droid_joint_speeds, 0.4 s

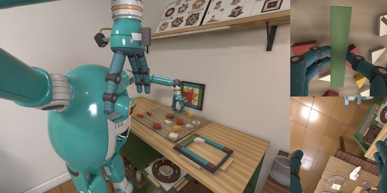R joints 121 84 -70 112 127 -109 -28, 327 -250 451, 0 0 -100, 0 100 0, 126, tips 0 -75 146, 12 74 147, -12 74 147. L joints -17 81 17 93 -89 75 -34, 308 587 86, 15 -11 -98, 87 -46 18, 25, tips 0 21 145, 12 -21 147, -12 -21 146. Torso joints 482. Base. Camera 472 -506 534, -38 88 -28, 92 39 0

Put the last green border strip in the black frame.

[0.00, 0.00, 0.00, 0.00, 0.00, 0.00, 0.00, 0.00, 0.000, 0.000, 0.000, 0.000, 0.000, 0.000, 0.000, 0.000, 0.000, 1.06, -0.11, -0.87, 0.19, -0.17, 0.13, 0.67, 0.92, 0.000, 0.000, 0.000, 0.000, 0.000, 0.000, 0.000, 0.000, 0.000, 0.001, 0.000, 0.000, 0.000]
